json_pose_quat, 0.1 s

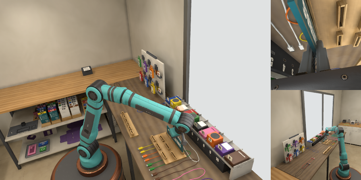R 594 -442 876, 2 50 -87, -100 4 0, 4. Camera 97 -1264 1759, 28 83 -48, 92 -37 -11
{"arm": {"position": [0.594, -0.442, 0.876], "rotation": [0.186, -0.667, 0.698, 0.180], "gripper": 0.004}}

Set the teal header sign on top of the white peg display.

{"arm": {"position": [0.595, -0.442, 0.882], "rotation": [0.186, -0.667, 0.698, 0.179], "gripper": 0.000}}
